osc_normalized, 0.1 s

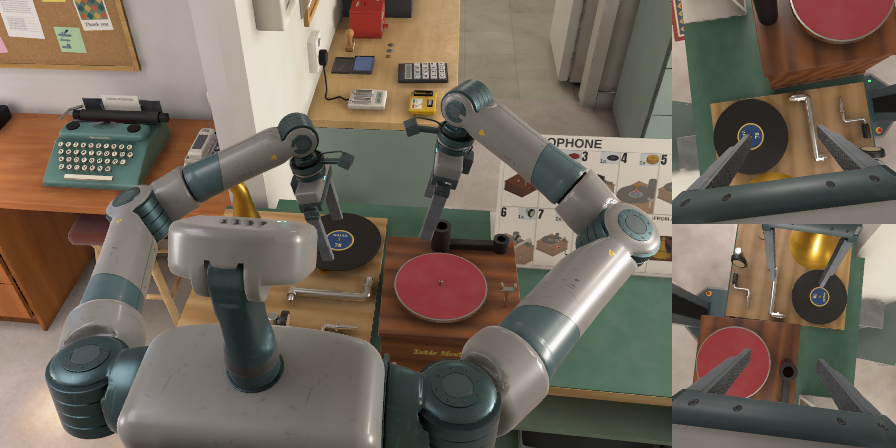R 618 -204 1072, 0 21 -98, 100 -5 -1, 120. L 638 2 980, -1 -20 -98, -100 2 1, 120. Base. Camera -389 -190 1940, 74 13 -66, 12 -99 -6

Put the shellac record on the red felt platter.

[0.108, 0.089, -0.041, -0.011, -0.004, 0.036, -0.87, 0.087, 0.108, -0.043, 0.008, -0.001, 0.042, -0.87, 0.000, 0.000, 0.000]
